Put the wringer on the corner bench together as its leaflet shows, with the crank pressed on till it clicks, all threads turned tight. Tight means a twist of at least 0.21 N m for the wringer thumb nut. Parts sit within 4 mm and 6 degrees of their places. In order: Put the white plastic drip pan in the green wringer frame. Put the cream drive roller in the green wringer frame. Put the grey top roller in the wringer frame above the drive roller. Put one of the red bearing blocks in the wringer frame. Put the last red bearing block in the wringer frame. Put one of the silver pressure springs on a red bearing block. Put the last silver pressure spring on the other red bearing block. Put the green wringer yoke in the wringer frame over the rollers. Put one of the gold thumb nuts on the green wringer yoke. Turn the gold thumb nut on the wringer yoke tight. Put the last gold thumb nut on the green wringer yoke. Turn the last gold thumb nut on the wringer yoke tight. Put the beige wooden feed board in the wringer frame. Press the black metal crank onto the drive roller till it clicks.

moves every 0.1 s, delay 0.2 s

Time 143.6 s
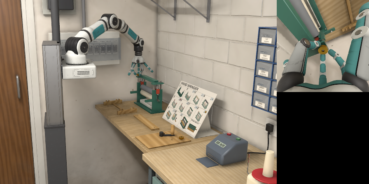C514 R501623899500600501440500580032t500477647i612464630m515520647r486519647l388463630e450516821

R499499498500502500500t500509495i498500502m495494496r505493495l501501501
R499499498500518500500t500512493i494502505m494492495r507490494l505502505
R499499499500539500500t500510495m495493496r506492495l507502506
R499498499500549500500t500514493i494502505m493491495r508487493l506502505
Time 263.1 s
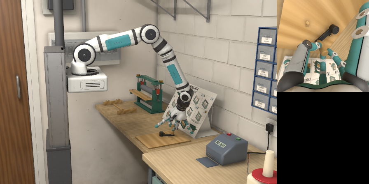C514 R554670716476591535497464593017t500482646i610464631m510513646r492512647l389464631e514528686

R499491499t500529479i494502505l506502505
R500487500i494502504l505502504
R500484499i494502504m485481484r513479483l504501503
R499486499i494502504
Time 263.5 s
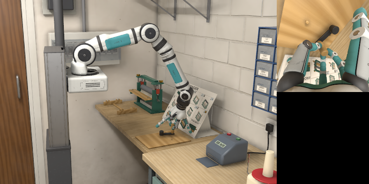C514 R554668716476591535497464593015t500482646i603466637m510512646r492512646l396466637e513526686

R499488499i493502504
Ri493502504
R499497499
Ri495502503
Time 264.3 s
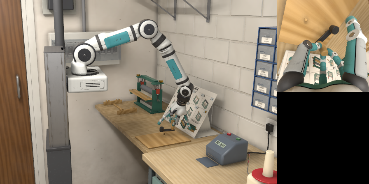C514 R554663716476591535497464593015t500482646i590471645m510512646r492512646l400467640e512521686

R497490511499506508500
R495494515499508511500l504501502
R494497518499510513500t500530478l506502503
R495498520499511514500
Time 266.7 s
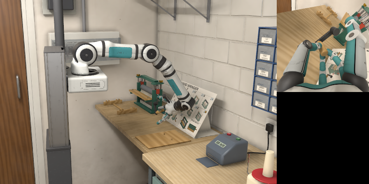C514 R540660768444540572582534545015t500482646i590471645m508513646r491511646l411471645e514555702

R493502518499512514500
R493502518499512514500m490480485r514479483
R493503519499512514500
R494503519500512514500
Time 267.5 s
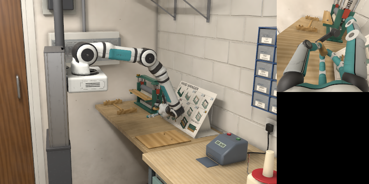C514 R535663787460522589570571514015t500482646i590471645m508513645r490510646l411471645e511562709

R493503518499511514500
R493503519499512514500
R494503518499511513500
R494502517499510512500
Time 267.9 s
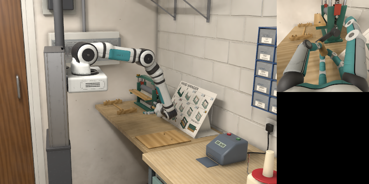C514 R533665796472517595554584501015t500482646i590471645m508513645r490510646l411471645e509563714

R495503515499509510500
R497503515499507508500
R499502514500505506500
R501502512500503503500t499530477m492479486
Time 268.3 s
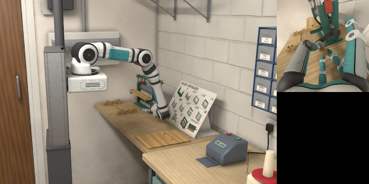C514 R531667804483515597538592492015t500482646i590471645m508513645r490510646l411471645e505564720

R501501506
R500499501
R499498499501501500500
R499498499
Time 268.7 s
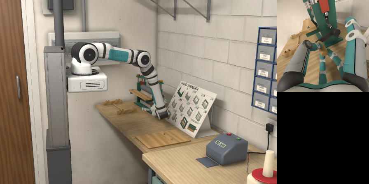C514 R531668808486515598534594490015t500482646i590471645m509512645r491511646l411471645e503566723

hold
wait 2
R500498498
hold
hold
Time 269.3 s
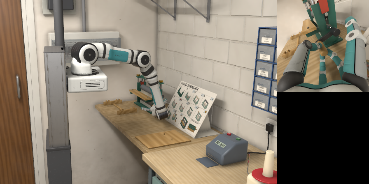C514 R531668809487514598533594491015t500482646i590471645m509512645r491511646l411471645e503566723

Rt499531476
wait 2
R498495500501499500500t499531476m492479486
R497493501t499531476
R497493501501499500500t499531476
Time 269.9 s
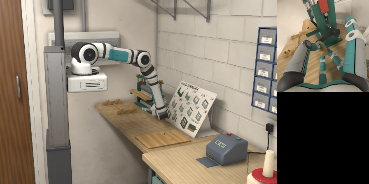C514 R532668808487514598533594491015t500482646i590471645m509512645r491511646l411471645e503566723

R497495501501499500500t499531476
R498496500501499500500t499531476r512479484
Rt499531476
Rt499531476
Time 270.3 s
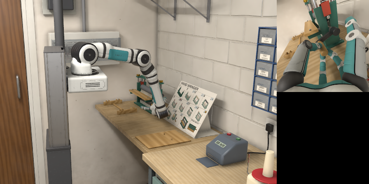C514 R530666809485513598533594492015t500483646i590471645m510512645r492511645l411471645e503565723

Rt499531476
R500499499
R500501499
R500502500501501500500
R499501501
R498499502
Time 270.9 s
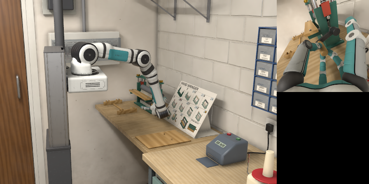C514 R531666809485513598533594493015t500483646i590471645m510512645r492511645l411471645e503566723

R497499502
R497499503
R497498504t499531476r511479485
R497498504
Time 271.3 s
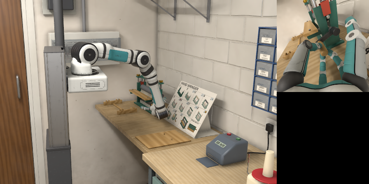C514 R530667811486512598533594493015t500483646i590471645m510512645r492511645l411471645e502567724

R497498503
R497499503
hold
hold
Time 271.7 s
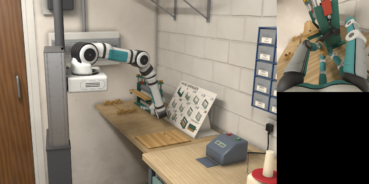C514 R529667813486512598533594493015t500483646i590471645m510512645r492511645l411471645e501567725

hold
R499498500
R498498502t499531476m490480487
R497498503501500500500
R497498503
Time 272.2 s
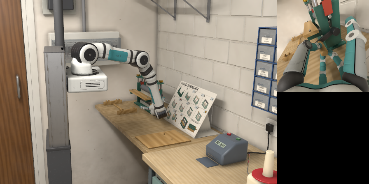C514 R529667814486512598533594493015t500483646i590471645m510512645r492511645l411471645e501567725

R497498503
R498498503
R498498504
R497498505501500500500
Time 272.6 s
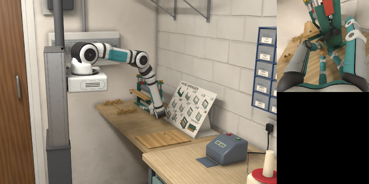C514 R528667815486512598533594493015t500483646i590471645m510512646r492511645l411471645e500568726

R497498505
R497498506
R497498507
R499499499
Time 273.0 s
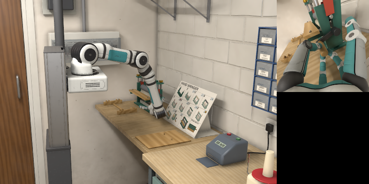C514 R528667816486511598533594494015t500483645i590471645m510512646r492511645l411471645e500568727

R500498499t500528480m484480483r515479483
R499498501
hold
hold
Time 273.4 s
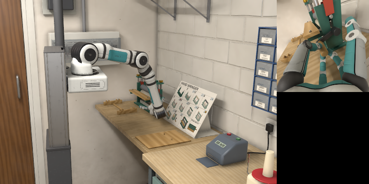C514 R528667816486511598533594494015t500483645i590471645m510512646r492511645l411471645e500568727

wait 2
R499497500
R500497498
R501498497
R501498496
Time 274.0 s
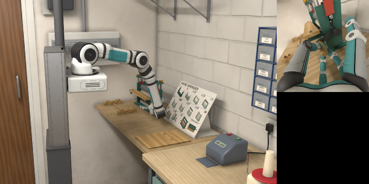C514 R528667816486511598533594494015t500483645i590471645m509513646r492512645l411471645e500568727

hold
Rm486479483r514478483
hold
hold
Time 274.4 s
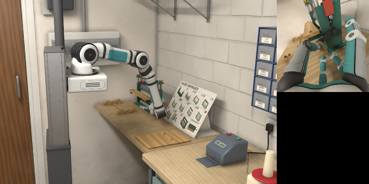C514 R528667815486511598533594494015t500483646i590471645m509513646r492512645l411471645e500568726

Rt500522486m489484488r511483488
Rt500508496m496494497r504494497
R499499498500500500500t500499500m500501500r500501500
R499499498
Rt500500499m500500499r500500499
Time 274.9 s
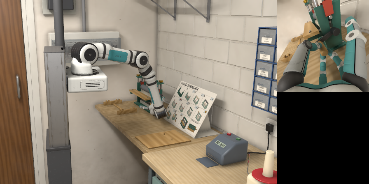C514 R528667815486511598533594494017t500482646i590471645m510513646r492512646l411471645e501568726

Rt500500499m500500499r499500499
Rt500497499i503499499m502502499r498502499l497499499
Rt500492500i510497495m504506499r493508500l490497495
Rt500491501i515495490m506509500r492510501l487496493
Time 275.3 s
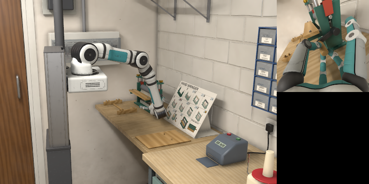C514 R528667815486511598533594494021t500480646i590471645m511515646r491514646l411471645e501568726

Rt500494501i514495490m504507501r494507501l487496492
Rt500498501i508497494m502504501l488496491
Ri506498495l489497492
R499498497l492497493
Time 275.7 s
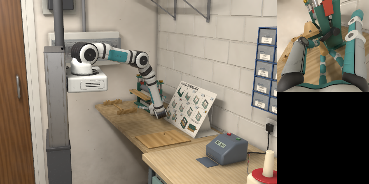C514 R528667815486511598533594494040t500472646i603467638m516522646r484522646l398467638e501568726

R500497490i505498495l495498496
R501495482i506498494
R500490477501500496500l497499497
R498484477501499492500l498500498
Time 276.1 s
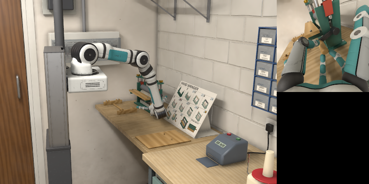C514 R529666812486511598533594494040t500472647i608465633m516523646r484522646l389464631e501567725

R494481486501499488500l499500499
R490481495502499484500
R487481499503498482500l498499498
R488481500503498481500
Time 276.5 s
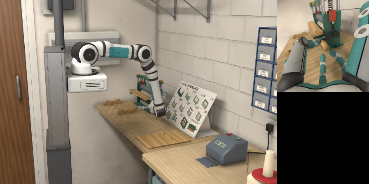C514 R527660805487512598546588495040t500472647i612463629m516523646r484522646l389464631e504558722

R489481500503499482500
R489481500503499482500
R489481500502499482500
R490481501502498482500
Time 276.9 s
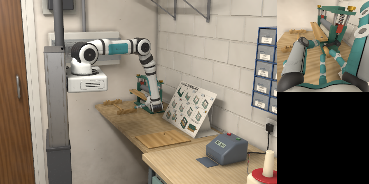C514 R522652805489511599570572500040t500472647i612463629m516523646r484522646l388463630e503549724

R492482502503498482500
R494482502503499482500
R496483503502499482500
R497483505502499482500
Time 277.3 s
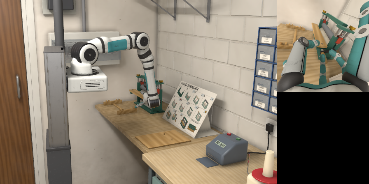C514 R518644806490511599587549504040t500472647i612463629m516523646r484522646l387463629e501541726

R499483506503499482500
R501484506503499482500
R505484507502499482500
R506485508502499482500
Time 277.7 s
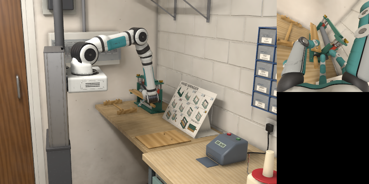C514 R518637809491510599597523506040t500472647i612463629m516523646r484522646l387463629e499534727

R508485510503498482500
R509486511503498482500
R509487510502499483500
R508488509502500484500
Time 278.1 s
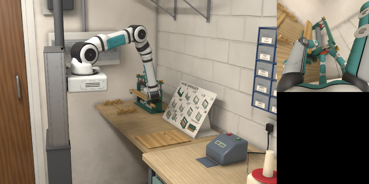C514 R522631813492508599599494509040t500472647i612463629m516523646r484522646l387463629e497531728

R506491508502500487500
R505494507501499490500
R503499507501499492500
R500503506501500495500
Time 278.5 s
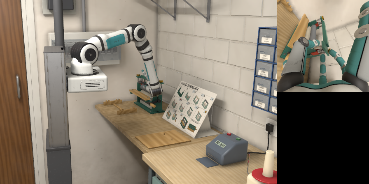C514 R525627818492507599596472509040t500472647i612463629m516523646r484522646l387463629e496529728

R499503502
hold
hold
hold
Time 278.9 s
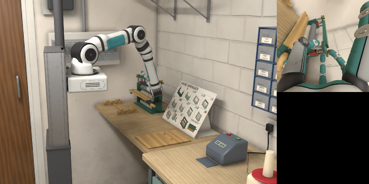C514 R526628820492507599594466509040t500472647i612463629m516523646r484522646l387463629e496531729

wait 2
R500503500
R500508500500500499500
R500511500
R501512500
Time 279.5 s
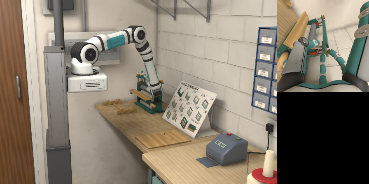C514 R526629820493507599594466509040t500472647i612463629m516523646r484522646l387463629e496532729

R502514500
R503515500
R504515500
R505515501
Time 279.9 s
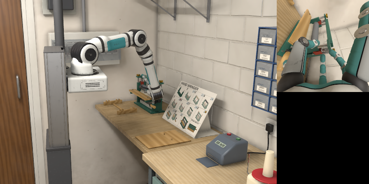C514 R527635821492507599593466510040t500472647i612463629m516523646r484522646l387463629e497538730

R506513502
R508512502
R509510502
R508509503
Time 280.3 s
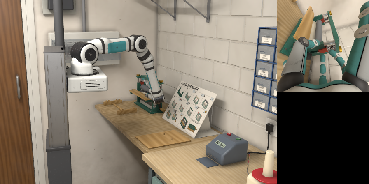C514 R529642822492507599593466510040t500472647i612463629m516523646r484522646l387463629e498546731

R508506503
R508505502
R508503502
R507503502
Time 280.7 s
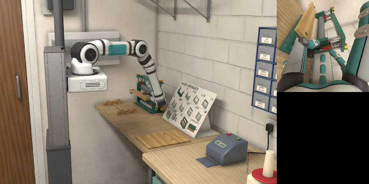C514 R533646824492507599593466510040t500472647i612463629m516523646r484522646l387463629e499553730

R505502502
R504501501
R503500500
R502500500
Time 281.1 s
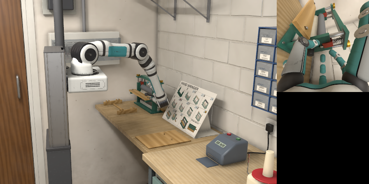C514 R536648826492507599593466510040t500472647i612463629m516523646r484522646l387463629e499557730

hold
R500498499
hold
hold
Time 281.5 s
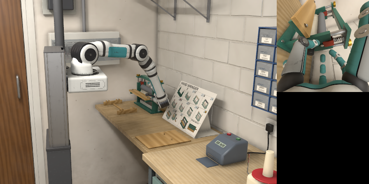C514 R538649826493507599593466509040t500472647i612463629m516523646r484522646l387463629e499558729

R499499499
hold
R496499497
R491498493
R487494488499500500500
R484488482496500500500
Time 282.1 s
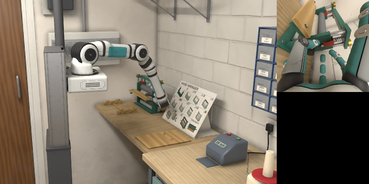C514 R537649825493507599593466509040t500472647i612463629m516523646r484522646l387463629e499558729

R484480477492500499500
R486471473488500499500
R488465471485499499500
R489465472485499499500
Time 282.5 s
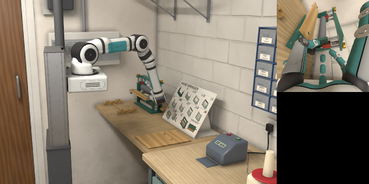C514 R531643817493516598593466512040t500472647i612463629m516523646r484522646l387463629e500544729

R490469475487499499500
R491474478488499499500
R493478482490500500500
R495483487493500500500
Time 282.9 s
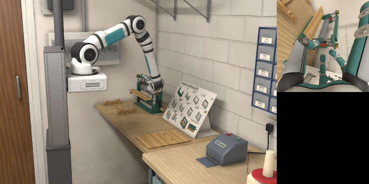C514 R526630806493536593593468519040t500472647i612463629m516523646r483522646l387463629e496517722

R496489491496499500500
R498495495498499500500
R500498498
hold
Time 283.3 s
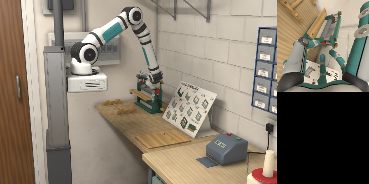C514 R524624801493545589592469522040t500472647i612463629m516523646r484522646l387463629e491505718

hold
R501494503502500499500
R504490508504499497500
R508494514507497495500
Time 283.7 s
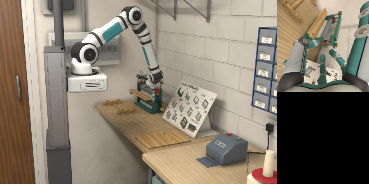C514 R524624801493545589592469523040t500472647i612463629m516523646r483522646l387463629e491505718

R512502519509496494500
R514509523511496493500
R515512525513495492500
R514516524514495492500
